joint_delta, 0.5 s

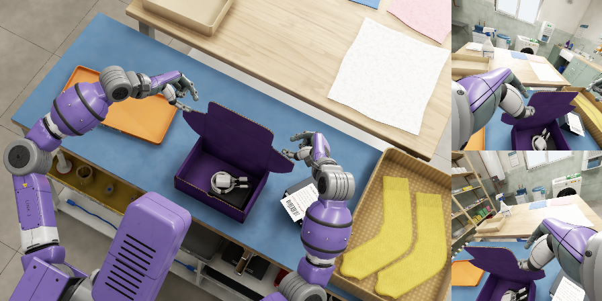R joints 123 34 -36 67 -101 80 -134, 689 -156 1097, 4 74 -67, 100 -6 -1, 16, tips 15 23 124, 15 65 125, 6 43 74, -10 41 66. L joints 145 47 -82 76 -70 56 -130, 666 132 1099, 3 -76 -65, -100 -4 0, 12, tips 15 -27 125, 16 -66 125, 6 -44 75, -10 -40 66. Torso joints 251. Base. Camera -120 -275 2560, 43 16 -89, 47 -88 7

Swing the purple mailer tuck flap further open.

R533445498409513486451496t499504500i500501501m500500499r500500500 L487400532310544547380500t500500499i500499500m500500500r500500500 B500500500
